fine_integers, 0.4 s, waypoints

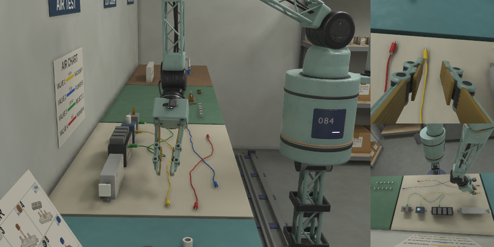R 407 -620 943, 67 -8 -73, -11 -99 0, 33. Base. Camera 1775 -593 1484, -96 2 -27, 2 100 2
40724,-62019,94346,28824,-1503,11278,3350,0,0,0

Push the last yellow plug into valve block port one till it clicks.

45875,-61387,91403,29363,756,11686,3349,8,-6,0
